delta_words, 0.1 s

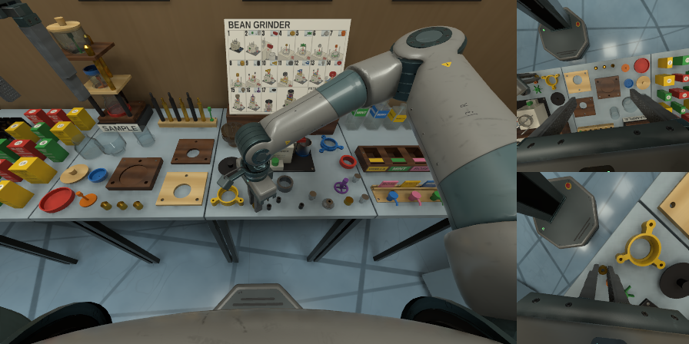R -7 531 284, 0 100 0, -51 0 86, 21. L -411 193 343, 0 100 0, -100 0 -1, 128. Base. Camera 544, 0 79 61, 100 0 0

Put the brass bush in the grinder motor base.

R right 2 up 23 away 9 tipaway 0 close 2 L right 0 B500500500
